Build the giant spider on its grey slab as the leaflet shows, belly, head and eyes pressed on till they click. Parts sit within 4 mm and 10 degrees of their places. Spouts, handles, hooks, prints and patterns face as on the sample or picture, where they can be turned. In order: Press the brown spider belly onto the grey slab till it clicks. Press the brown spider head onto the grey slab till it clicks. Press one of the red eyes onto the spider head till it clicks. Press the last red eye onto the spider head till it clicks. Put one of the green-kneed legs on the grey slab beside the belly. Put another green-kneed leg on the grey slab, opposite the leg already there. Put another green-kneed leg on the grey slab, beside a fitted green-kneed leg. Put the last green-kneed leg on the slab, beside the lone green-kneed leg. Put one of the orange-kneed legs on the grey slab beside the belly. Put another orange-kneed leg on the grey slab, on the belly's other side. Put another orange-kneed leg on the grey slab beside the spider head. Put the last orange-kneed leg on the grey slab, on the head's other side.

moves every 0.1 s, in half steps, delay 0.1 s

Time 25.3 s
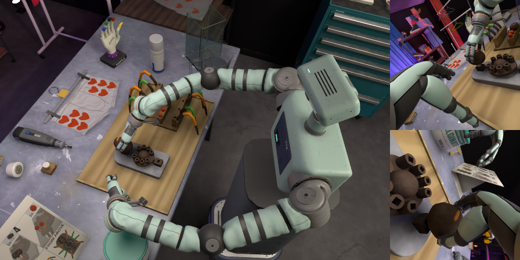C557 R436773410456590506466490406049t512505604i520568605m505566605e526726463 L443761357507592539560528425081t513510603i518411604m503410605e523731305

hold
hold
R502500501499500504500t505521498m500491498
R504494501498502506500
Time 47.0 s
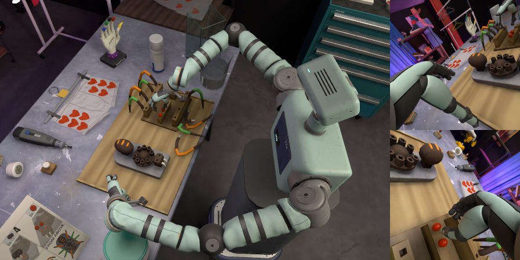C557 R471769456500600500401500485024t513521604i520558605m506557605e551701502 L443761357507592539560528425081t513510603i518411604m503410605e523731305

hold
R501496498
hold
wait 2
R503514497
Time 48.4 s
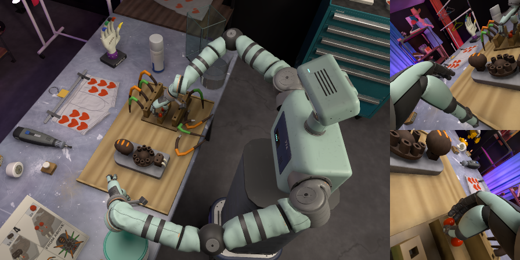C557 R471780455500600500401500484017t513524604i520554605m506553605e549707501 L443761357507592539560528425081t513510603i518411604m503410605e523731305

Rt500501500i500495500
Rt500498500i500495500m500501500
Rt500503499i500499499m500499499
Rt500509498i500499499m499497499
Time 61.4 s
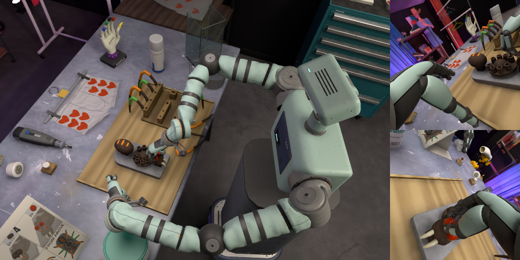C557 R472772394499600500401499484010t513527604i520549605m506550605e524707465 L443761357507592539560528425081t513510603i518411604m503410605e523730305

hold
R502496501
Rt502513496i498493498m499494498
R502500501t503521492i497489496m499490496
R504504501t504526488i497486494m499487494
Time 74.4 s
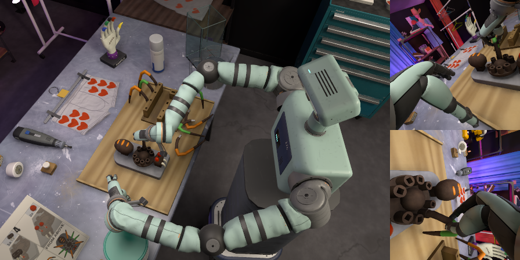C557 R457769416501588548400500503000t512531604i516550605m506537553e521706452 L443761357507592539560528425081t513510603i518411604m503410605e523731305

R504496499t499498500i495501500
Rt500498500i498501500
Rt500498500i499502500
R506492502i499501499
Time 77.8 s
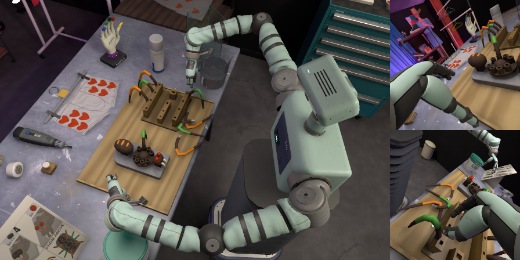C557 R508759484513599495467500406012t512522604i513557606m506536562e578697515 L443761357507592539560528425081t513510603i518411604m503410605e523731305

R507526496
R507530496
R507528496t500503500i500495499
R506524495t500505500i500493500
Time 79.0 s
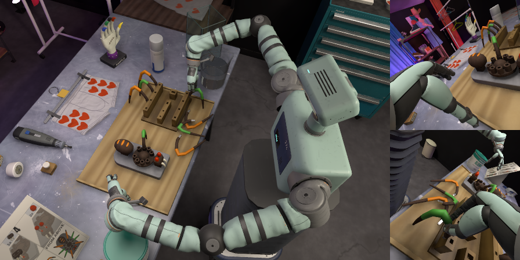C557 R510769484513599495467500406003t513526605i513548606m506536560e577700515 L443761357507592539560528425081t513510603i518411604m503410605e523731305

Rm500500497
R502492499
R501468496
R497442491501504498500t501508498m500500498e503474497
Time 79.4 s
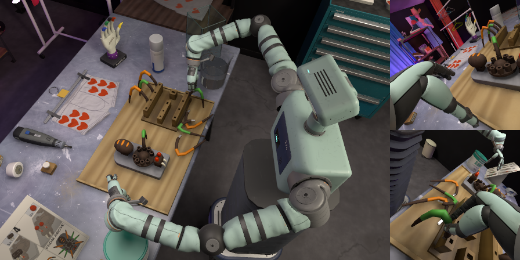C557 R510768484513599495467500406002t512527605i513548606m506537557e577700515 L443761357507592539560528425081t513510603i518411604m503410605e523731305

R478440462499522498500
R456448430499542498500
R442462409499552498500m500501498
R434470401497558497500
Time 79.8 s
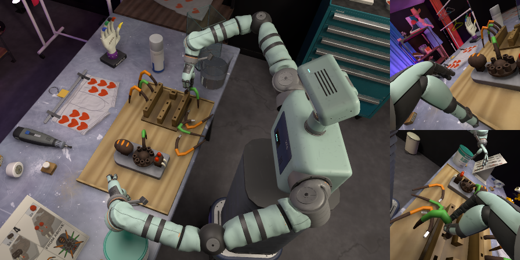C557 R503756474514599492447501415002t512527605i513548606m506537555e577696514 L443761357507592539560528425081t513510603i518411604m503410605e523731305

R433474398497562497500
R433476396496562499500
R435474397496560501500
R436474395496560501500
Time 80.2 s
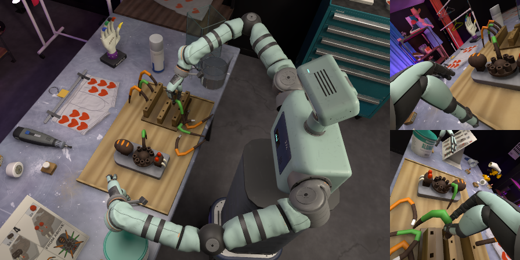C557 R488751451512598484415502448003t512527605i513548606m506538554e565694510 L443761357507592539560528425081t513510603i518411604m503410605e523731305

R436474395496562501500e413468436
R435474397496562501500e409472422
R433474396495562503500e410478410
R433476396497562503500
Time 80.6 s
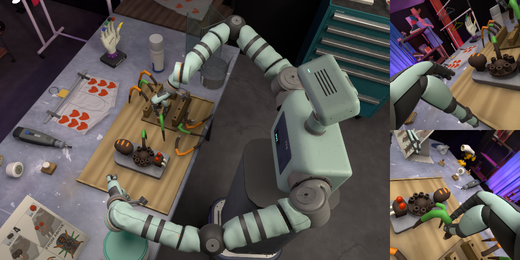C557 R475747431505597478401502486003t512527605i513548606m506538554e547688496 L443761357507592539560528425081t513510603i518411604m503410605e523731305

R435478397497562503500
R436482399497560503500
R441498405497556503500
R450520416497550503500
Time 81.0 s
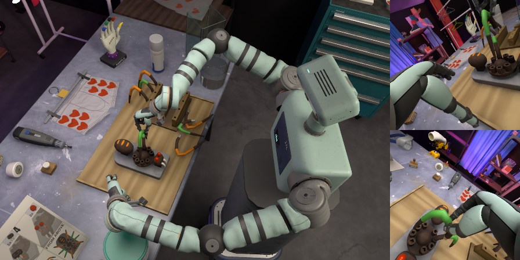C557 R458743406492597475407502537003t512527605i513548606m506538554e530684470 L443761357507592539560528425081t513510603i518411604m503410605e523731305

R463548437499538504500
R475568459499528504500
R487572479499516502500
R498560493499506502500
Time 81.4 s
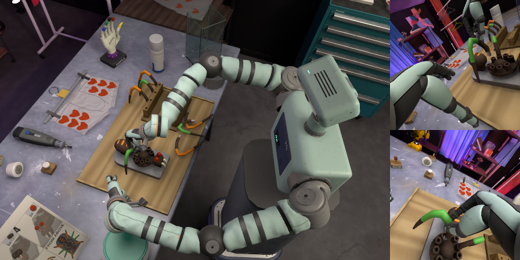C557 R450754392485596477420501559003t512527605i513548606m506538554e522691447 L443761356507592540560528425081t513510603i518411604m503410605e523731304

R502534501
R503510503
hold
hold
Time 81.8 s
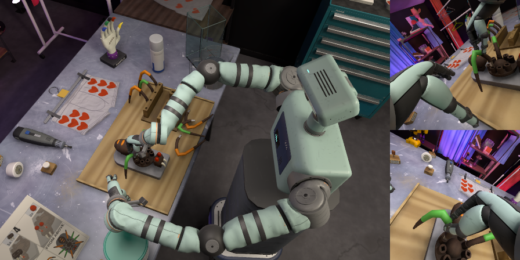C557 R449761392484596477420501561003t512527605i513548606m506538554e521697443 L443761357507592539560528425081t513510603i518411604m503410605e523731304

hold
hold
R503498505
hold
R503496505
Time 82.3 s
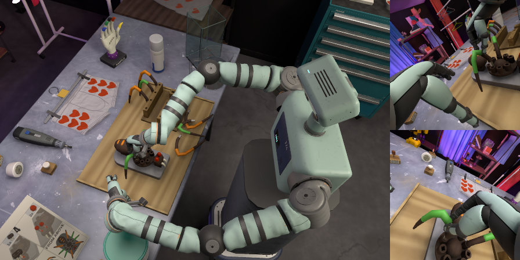C557 R449761392484596477420501561003t512527605i513548606m506538554e521697444 L443761356507592540560528425081t513510603i518411604m503410605e523731305

hold
R504496501
hold
R502498501
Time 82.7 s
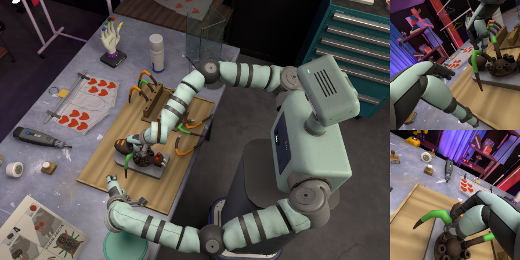C557 R449761393484596477420501561003t512527605i513548606m506538554e521697444 L443761357507592539560528425081t513510603i518411604m503410605e523731304

R499502502
R501508502
R501514502e498510491
R503512503e498506491
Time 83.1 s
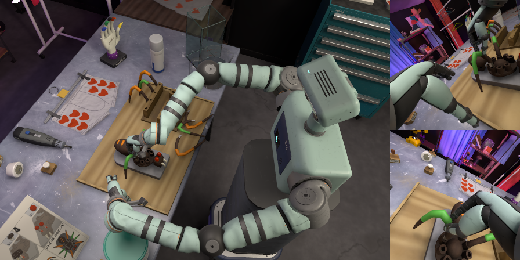C557 R449762393484596477420501561003t512527605i513548606m506538554e521698444 L443761357507592540560528425081t513510603i518411604m503410605e523731305

hold
R504500501
hold
hold
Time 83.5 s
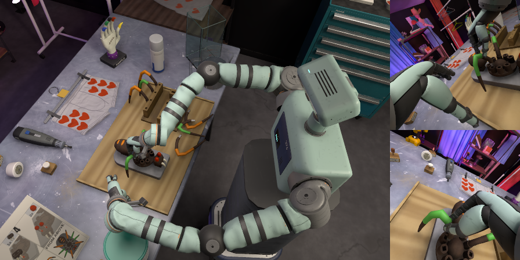C557 R449764392484596477420501561003t513527605i513548606m506538554e521698443 L443761356507592540560528425081t513510603i518411604m503410605e523731305

R503494503
R504488501
hold
R502496501t502508498
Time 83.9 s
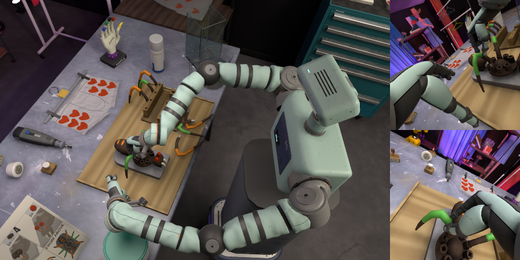C557 R449763392484596477420501561003t512527605i513548606m506538554e521697443 L443761357507592540560528425081t513510603i518411604m503410605e523731305

R502502501
R504506501
hold
hold
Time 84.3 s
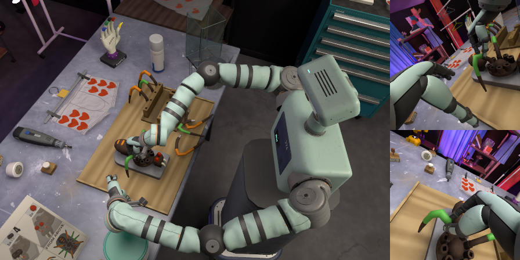C557 R449764392484596477420501561003t513527605i513548606m506538554e521698443 L443761357507592540560528425081t513510603i518411604m503410605e523731305

R503500503
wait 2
R501492502
R499488504
hold
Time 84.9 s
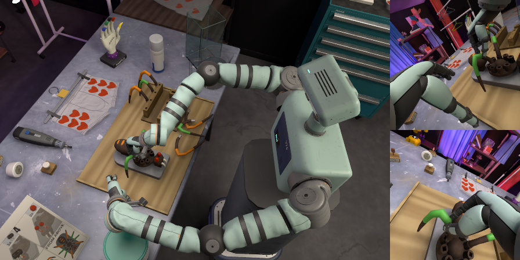C557 R448763392484596477420501561003t514527605i513548606m506538554e521698443 L443761357507592540560528425081t513510603i518411604m503410605e523731305

hold
R504498501
R504500501
R501500502
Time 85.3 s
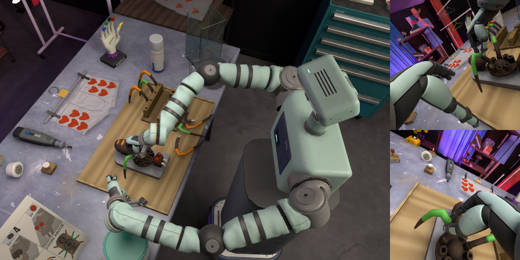C557 R448763393484596477420501561003t514527605i513548606m506538554e521698443 L443761357507592539560528425081t513510603i518411604m503410605e523731305

R497500503
R500500500
R503498497t499508498
R507498498
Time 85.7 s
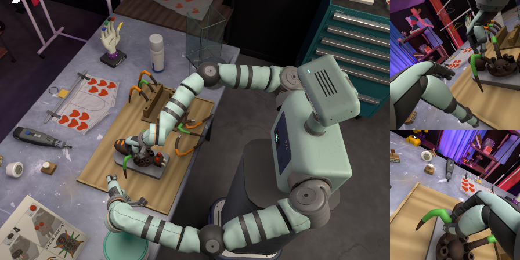C557 R447764392484596477420501561003t514527605i513548606m506538554e521699442 L443761357507592540560528425081t513510603i518411604m503410605e523731305

R509498498
R510496503
R509496505
R506498508
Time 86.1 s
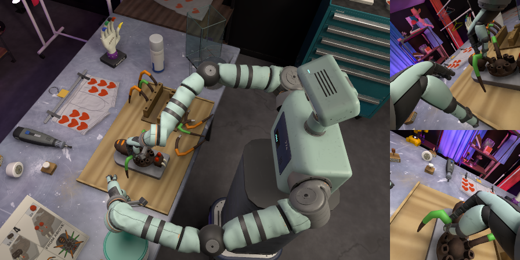C557 R449764392484596477420501561003t513527605i513548606m506538554e521698442 L443761357507592540560528425081t513510603i518411604m503410605e523731305

R503498509
R500498508
R496498505
R496498501
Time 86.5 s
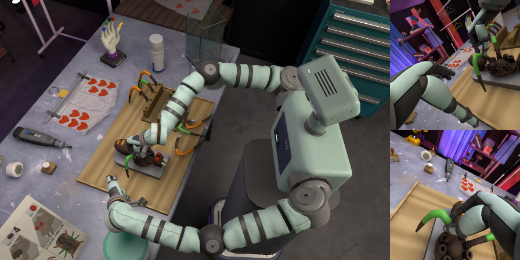C557 R448764393484596477420501561003t513527605i513548606m506538554e521698444 L443761357507592540560528425081t513510603i518411604m503410605e523731305

R496500499
R503500497
R509500498
hold
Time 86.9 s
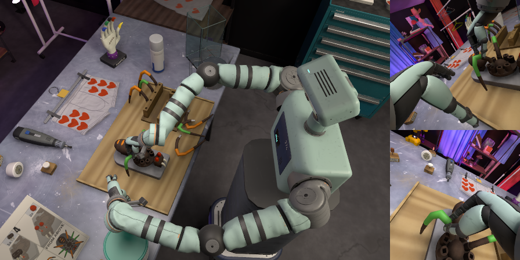C557 R448764393484596477420501561003t512527605i513548606m506538554e521699443 L443761357507592540560528425081t513510603i518411604m503410605e523731305

hold
R504498501
hold
hold
hold
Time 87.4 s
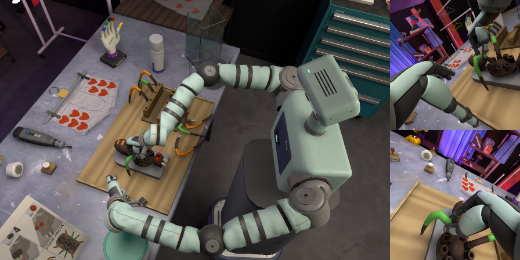C557 R448765393484596477420501561003t512527605i513548606m506538554e521699443 L443761357507592539560528425081t513510603i518411604m503410605e523731305

R502488499
R503482497
hold
R504496501
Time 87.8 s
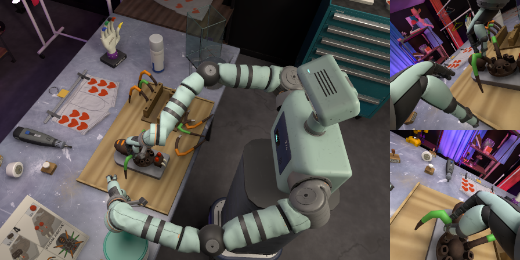C557 R448763392484596477420501561003t512527605i513548606m506538554e521698442 L443761357507592540560528425081t513510603i518411604m503410605e523731305

R502502501
R502502501
R504500499
R505498497t502508498
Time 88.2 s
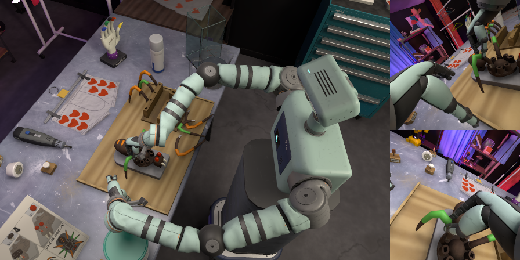C557 R448764392484596477420501561003t512527605i513548606m506538554e521699442 L443761357507592539560528425081t513510603i518411604m503410605e523731305

R506498500
R509496505
R508496509
R503498509
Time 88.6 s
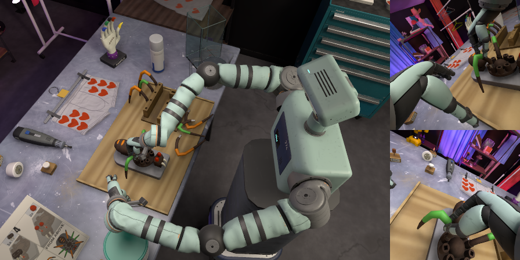C557 R449764392484596477420501561003t512527605i513548606m506538554e521698442 L443761357507592540560528425081t513510603i518411604m503410605e523731305

R500498508
R496498507
R495498503
R497498497
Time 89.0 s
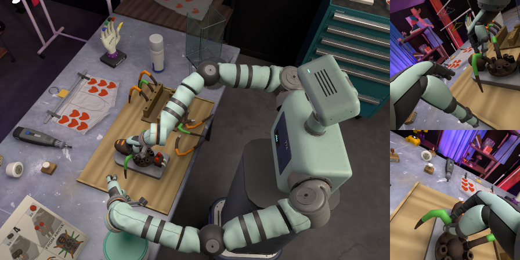C557 R448764393484596477420501561003t513527605i513548606m506538554e521699443 L443761357507592539560528425081t513510603i518411604m503410605e523731305

R500496494
R502496492
R506496495
R509496498
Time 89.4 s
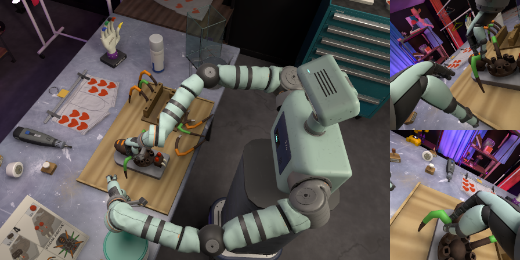C557 R447764391484596477420501561003t513527605i513548606m506538554e521699441 L443761357507592539560528425081t513510603i518411604m503410605e523731305

R508498502
R504500507
R504500507
hold
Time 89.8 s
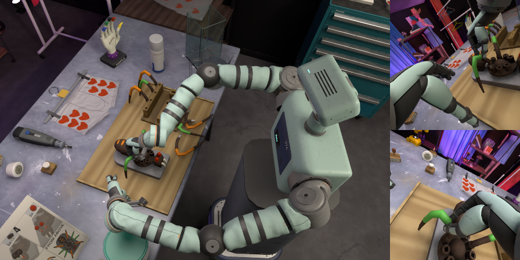C557 R448764392484596477420501561003t513527605i513548606m506538554e521699442 L443761356507592540560528425081t513510603i518411604m503410605e523731305

R503498503
hold
Rt501511496i502490496m500500501
R505498504495502503500t502519493i504482492
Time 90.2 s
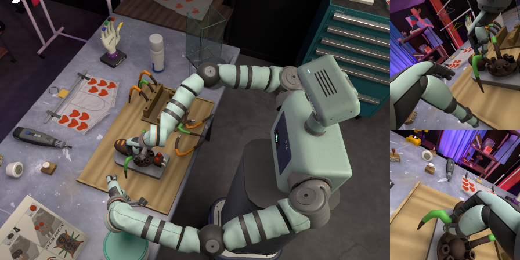C557 R448764392484596477420501561003t513527605i513548606m506538554e521699442 L443761357507592540560528425081t513510603i518411604m503410605e523731305

R508498507493502504500t503527488i505475487
R508500509490502505500m500500499
R507500511488504505500t503527488i505475487
R507504506493502504500m500500498
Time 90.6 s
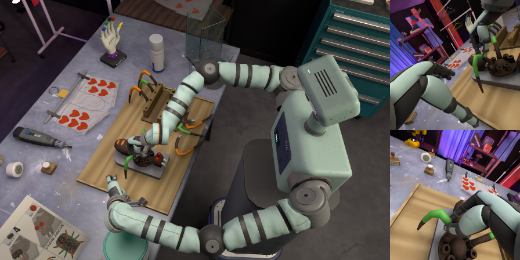C557 R449765393480594472422502562001t513528604i513547606m506538554e521699445 L443761357507592540560528425081t513510603i518411604m503410605e523731305

R505508506495500503500
R503514503
R504520501e498508491
R504518501e497510489
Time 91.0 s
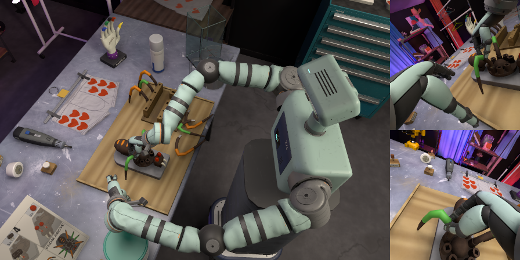C557 R449767393478592468422503562001t513528604i514547606m506538553e521700448 L443761357507592540560528425081t513510603i518411604m503410605e523731305

R503514503
hold
hold
hold
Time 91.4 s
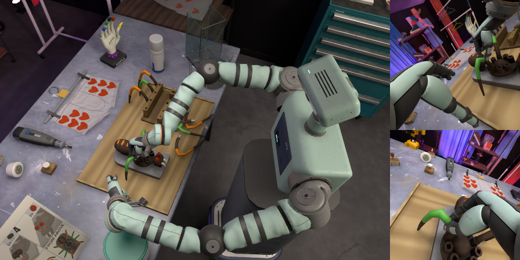C557 R449768393478592468422503562001t513529604i514547606m506538553e521700447 L443761356507592540560528425081t513510603i518411604m503410605e523731305

R504500501t502520492i503480491
R504494501t501507498i501493498
Rt500499500i500501500
Rt500499500
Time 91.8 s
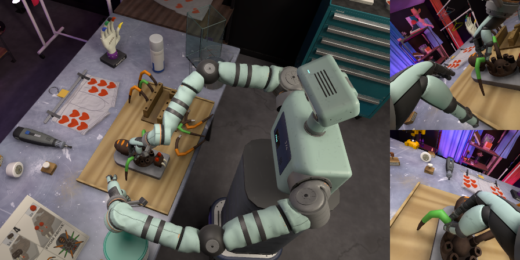C557 R449768393479592468422503562002t513528605i514548606m506538553e521700447 L443761357507592540560528425081t513510603i518411604m503410605e523731305

Rt500499500i499501500
R505492504t500501500i500499500
R509470511t500498499i499502499
R514450523502496499500t500493500i499509499m500499504
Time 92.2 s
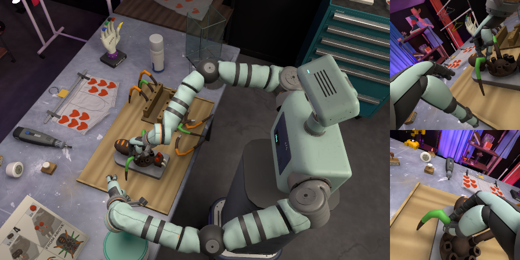C557 R450767394479592469422503562004t513527605i514549606m506538553e521700448 L443761357507592540560528425081t513510603i518411604m503410605e523731304

R514452550507480496500t500495500i499508499
R515466576512464493500m500498504
R513480589516452490500m500500505
R510490593517448491500
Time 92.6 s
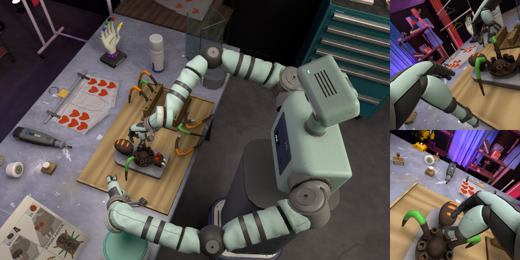C557 R452759404485595471414502550012t513522605i513557605m506536557e524693460 L443761356507592540560528425081t513510603i518411604m503410605e523731304

R508494592521446494500e529498569
R508494590522446496500m499500502
R511494589521446498500
R511492589521446500500m500500502
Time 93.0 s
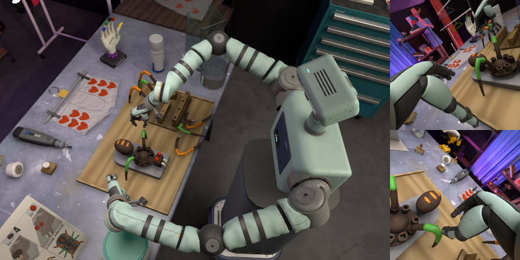C557 R454758425500599483401502512013t513521605i513557605m506536561e531692477 L443761357507592539560528425081t513510603i518411604m503410605e523731304

R513494589522446503500
R513494589522446504500
R513494589521446506500
R513494588520444510500
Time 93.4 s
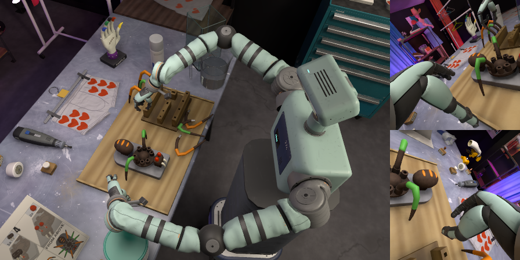C557 R456757448501600502406501467013t513521605i513557605m506536562e539695490 L443761357507592539560528425081t513510603i518411604m503410605e523731304

R513494588517444512500
R513496589517446512500
R515496590517446513500
R515496588516446517500
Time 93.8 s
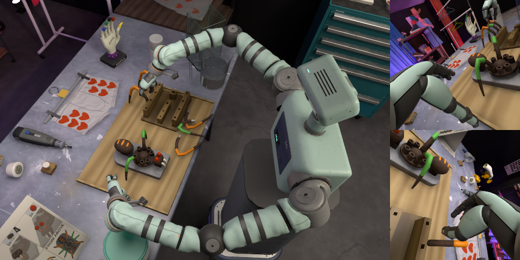C557 R458756468489599513428500431013t513521605i513557605m506536562e547701499 L443761357507592539560528425081t513510603i518411604m503410605e523731305

R513496588513446519500
R512498585511448518500e507528506
R506510562507462512500e491526495
R499518537504476507500e485524487
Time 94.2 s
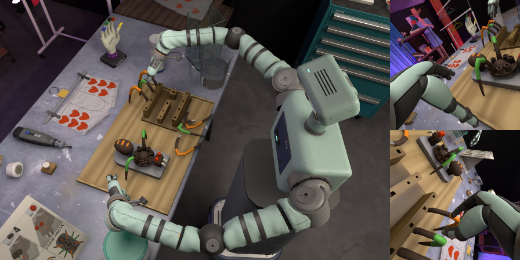C557 R459756488470595512459499409013t513521605i513557605m506536562e552708504 L443761357507592539560528425081t513510603i518411604m503410605e523731305

R499514518
hold
R503496497502500501500
hold
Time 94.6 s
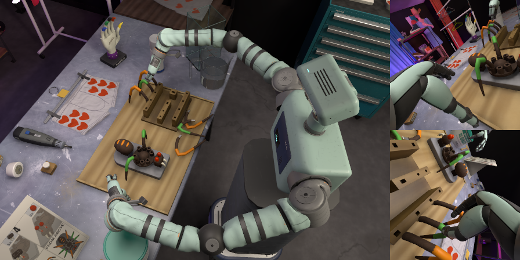C557 R458760492468594511466499406013t513521605i513557605m506536562e550711502 L443761357507592539560528425081t513510603i518411604m503410605e523731305

R503498497
R498510499
R492522500502500501500
R490528499
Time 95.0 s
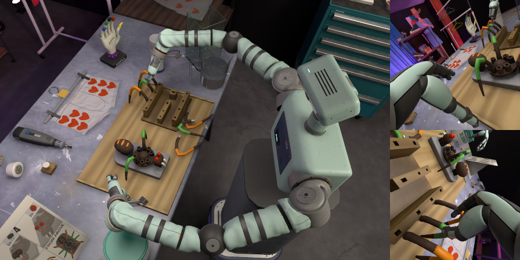C557 R458761492467594512466500406013t513521605i513557605m506536562e550712502 L443761357507592539560528425081t513510603i518411604m503410605e523731305

R492526500t500503500i500498500
R494522498t500505500i500496500
R496516499i500496500
R500508500t499505500i500496500
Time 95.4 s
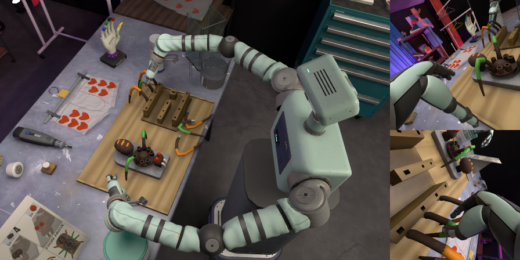C557 R455768492467594512466500406008t513525605i513555605m506536562e547716499 L443761357507592539560528425081t513510603i518411604m503410605e523731305

Rt499504500i500496500
Rt500505500i501496500
R503496497t500503500i500497500
Rt501504499i501496499m500500499
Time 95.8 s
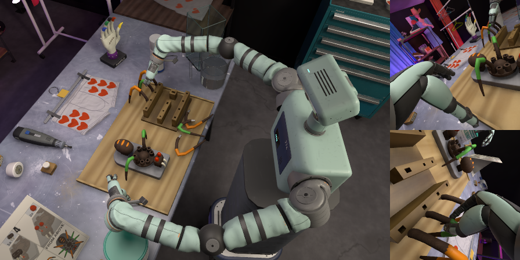C557 R455769492467594512466500406003t513528605i513552606m506536563e546717498 L443761357507592539560528425081t513510603i518411604m503410605e523731305

Rt501506498i501493498m500500497
hold
Rt501508498i501492498m500500497
Rm500500497
Ri501493498
R504496495m500500497
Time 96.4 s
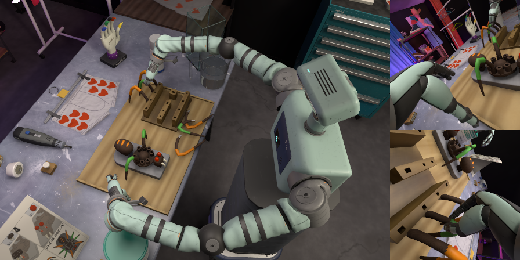C557 R455769492467594512466500406002t513529605i513550606m506537558e546717498 L443761357507592539560528425081t513510603i518411604m503410605e523731305

hold
hold
R503496497m500501498
hold
hold
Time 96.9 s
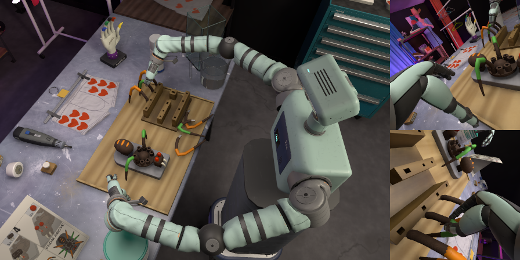C557 R455769492467594512466500406002t513529605i513550606m506537555e546717498 L443761357507592539560528425081t513510603i518411604m503410605e523731305

R503468497
R503438497
R504414493499504502500
R507400485499508502500
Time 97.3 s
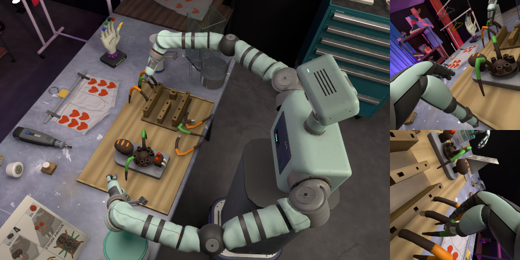C557 R455760492467594512466500406002t513529605i513550606m506538554e547713499 L443761357507592539560528425081t513510603i518411604m503410605e523731305

R507396477502514501500
R507400464502522501500
R506410445501534502500
R508422431501542502500
